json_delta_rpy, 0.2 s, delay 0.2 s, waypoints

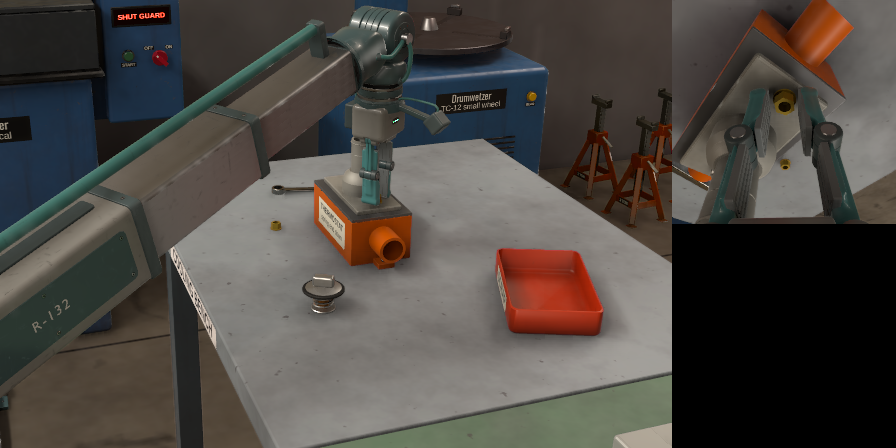R 703 424 104, 0 0 -100, -76 -66 0, 21. Base. Camera 197 -816 635, 31 86 -40, 94 -33 2

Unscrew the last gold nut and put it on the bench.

{"arm": {"position": {"x": 0.3, "y": -0.5, "z": 0.0}, "rotation": {"roll": 0.0, "pitch": 0.0, "yaw": -55.3}}, "base": {"forward": 0.0, "left": -0.7, "turn_left": 0.0}}
